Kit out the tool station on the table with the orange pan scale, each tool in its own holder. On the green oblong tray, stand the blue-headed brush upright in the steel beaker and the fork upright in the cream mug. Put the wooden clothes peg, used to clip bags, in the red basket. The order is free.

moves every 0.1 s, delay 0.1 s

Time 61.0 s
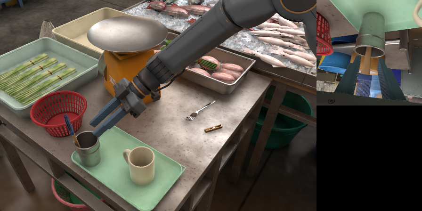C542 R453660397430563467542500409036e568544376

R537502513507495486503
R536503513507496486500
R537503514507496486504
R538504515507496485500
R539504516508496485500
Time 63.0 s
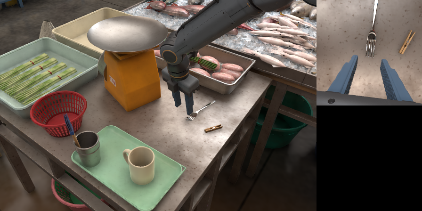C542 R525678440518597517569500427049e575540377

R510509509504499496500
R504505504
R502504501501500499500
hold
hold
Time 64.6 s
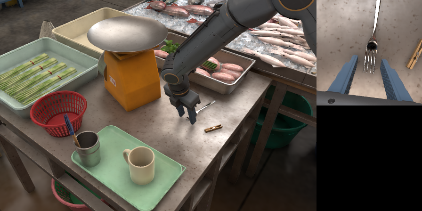C542 R527692442522595521569500428049e568547382

R500501500500501500500
hold
R500500500
R500500500500500500460
R500500500500500500460
R500500500500500500460
hold
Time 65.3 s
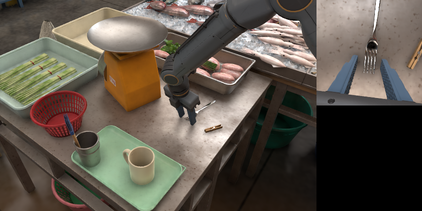C542 R527693442523595521569500427049e568548383

R500500500500500500460
R500500500500500500474
hold
hold
R499494498499500501500
R497487495498500502500
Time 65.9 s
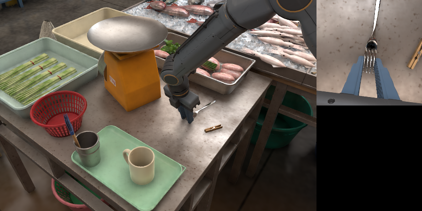C542 R527693442522595521569500427023e568548383

R494477489495500505500
R490471482493500508500
R487467476490500511500
R484466473488500512500
R483465472488500512500
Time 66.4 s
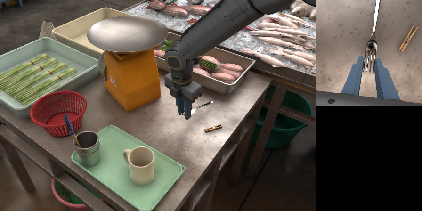C542 R521677432507599507569500427023e578537376

R483465471488500512500
R483466471487501513500
R483467472487501514500
R483468472487500514500
R483469473487500514500
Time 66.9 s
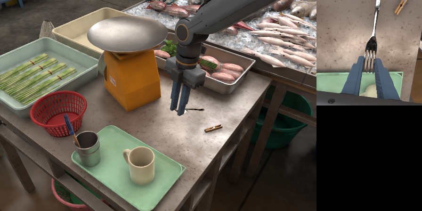C542 R513661419486598488568501427023e587530371

R483470473486500514500
R484469473486500514500
R484468473486500514500
R484468472487500514500
R484469473487499514500
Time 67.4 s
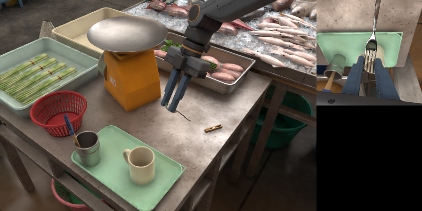C542 R505645404463586466568500426023e594526367

R485469474487499515500
R485470475486499515500
R486470475486499514500
R487472478486499514500
R489474480486499514500
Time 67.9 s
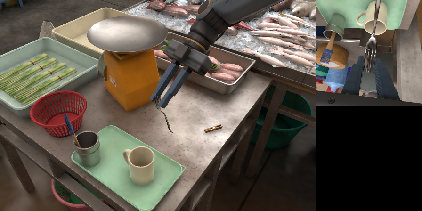C542 R496627390442561445569500427023e598524365

R491479484486499514500
R493483488487499514500
R495489492488499513500
R497494494489500511500
R498499497491500509500
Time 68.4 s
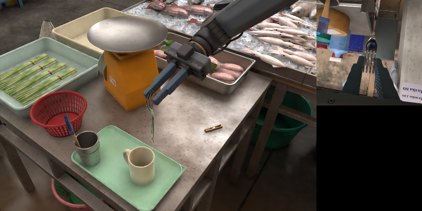C542 R493619384433534435570500428023e596526370

R499502499494500507500
R500505500496500504500
R500506500498500502500
R500505500
hold
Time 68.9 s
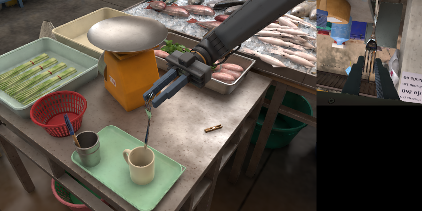C542 R492621384430522432569500428023e592530376

hold
hold
R500507500
R500516500
R499526501
R500532501
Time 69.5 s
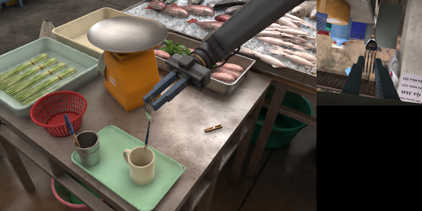C542 R492624384430523432569500428023e590532377

R500537502
R501538502
R501532502
R502523501
R501516500
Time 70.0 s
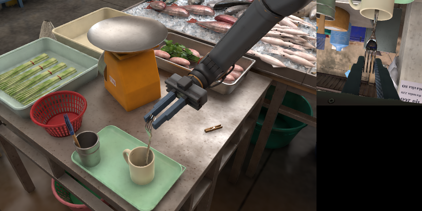C542 R492643384430522432569500428023e583540387

R501511500
R500507500
R500505501
hold
hold
